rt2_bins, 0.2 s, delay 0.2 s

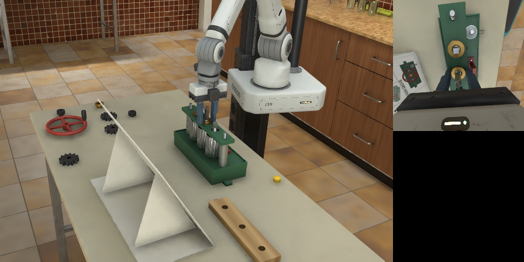R 424 -353 157, 0 0 -100, -26 96 0, 36. Base. Camera 1653 -665 776, -86 20 -47, 20 98 4

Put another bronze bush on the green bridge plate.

0 128 128 132 128 128 128 138 128 128 128
